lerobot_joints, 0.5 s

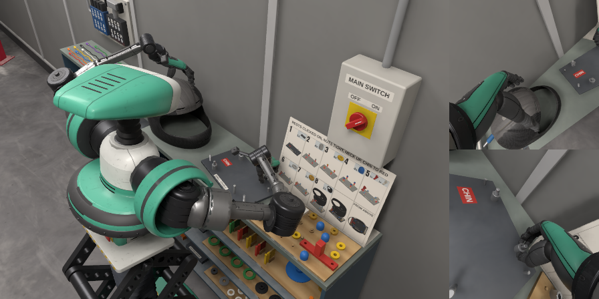R joints 76 33 -88 94 44 -54 47, 557 -28 39, 0 -1 -100, 91 42 -1, 15, tips 15 31 125, 24 62 126, 6 60 125, -10 42 58, -22 41 54. L joints 93 91 -65 115 89 -73 15, 464 379 311, -1 1 -100, -99 16 1, 96, tips 15 12 123, 21 -106 124, 4 -106 125, -13 -107 122, -28 -104 102. Torso joints 234. Base. Camera -300 -809 1095, 50 60 -62, 76 -65 0
{"right_j1.pos": 75.7, "right_j2.pos": 33.1, "right_j3.pos": -87.8, "right_j4.pos": 93.7, "right_j5.pos": 44.2, "right_j6.pos": -53.7, "right_j7.pos": 47.2, "right_grip.pos": 15, "right_thumb_x.pos": 15.0, "right_thumb_y.pos": 31.3, "right_thumb_z.pos": 124.6, "right_index_x.pos": 23.7, "right_index_y.pos": 61.9, "right_index_z.pos": 125.6, "right_middle_x.pos": 6.3, "right_middle_y.pos": 59.9, "right_middle_z.pos": 124.7, "right_ring_x.pos": -9.7, "right_ring_y.pos": 41.5, "right_ring_z.pos": 58.4, "right_little_x.pos": -21.7, "right_little_y.pos": 40.8, "right_little_z.pos": 53.5, "left_j1.pos": 92.6, "left_j2.pos": 91.2, "left_j3.pos": -64.9, "left_j4.pos": 114.7, "left_j5.pos": 88.8, "left_j6.pos": -72.7, "left_j7.pos": 15.5, "left_grip.pos": 100, "left_thumb_x.pos": 15.1, "left_thumb_y.pos": 12.0, "left_thumb_z.pos": 123.1, "left_index_x.pos": 21.1, "left_index_y.pos": -105.7, "left_index_z.pos": 124.2, "left_middle_x.pos": 4.0, "left_middle_y.pos": -106.2, "left_middle_z.pos": 125.3, "left_ring_x.pos": -12.5, "left_ring_y.pos": -106.9, "left_ring_z.pos": 121.6, "left_little_x.pos": -28.1, "left_little_y.pos": -104.4, "left_little_z.pos": 102.2, "t1.pos": 233.5, "forward.pos": 0.0, "left.pos": 0.0, "turn_left.pos": 0.0}

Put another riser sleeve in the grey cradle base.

{"right_j1.pos": 75.4, "right_j2.pos": 33.0, "right_j3.pos": -87.9, "right_j4.pos": 93.4, "right_j5.pos": 43.8, "right_j6.pos": -53.5, "right_j7.pos": 47.3, "right_grip.pos": 21, "right_thumb_x.pos": 14.8, "right_thumb_y.pos": 28.6, "right_thumb_z.pos": 124.6, "right_index_x.pos": 23.9, "right_index_y.pos": 65.3, "right_index_z.pos": 125.6, "right_middle_x.pos": 6.3, "right_middle_y.pos": 62.8, "right_middle_z.pos": 124.9, "right_ring_x.pos": -9.8, "right_ring_y.pos": 41.6, "right_ring_z.pos": 58.0, "right_little_x.pos": -21.4, "right_little_y.pos": 40.8, "right_little_z.pos": 53.6, "left_j1.pos": 92.6, "left_j2.pos": 91.2, "left_j3.pos": -64.9, "left_j4.pos": 114.7, "left_j5.pos": 88.8, "left_j6.pos": -72.7, "left_j7.pos": 15.5, "left_grip.pos": 100, "left_thumb_x.pos": 15.1, "left_thumb_y.pos": 12.0, "left_thumb_z.pos": 123.1, "left_index_x.pos": 21.1, "left_index_y.pos": -105.7, "left_index_z.pos": 124.2, "left_middle_x.pos": 4.0, "left_middle_y.pos": -106.2, "left_middle_z.pos": 125.3, "left_ring_x.pos": -12.5, "left_ring_y.pos": -106.9, "left_ring_z.pos": 121.6, "left_little_x.pos": -28.1, "left_little_y.pos": -104.4, "left_little_z.pos": 102.2, "t1.pos": 233.6, "forward.pos": -0.1, "left.pos": 0.0, "turn_left.pos": 0.0}
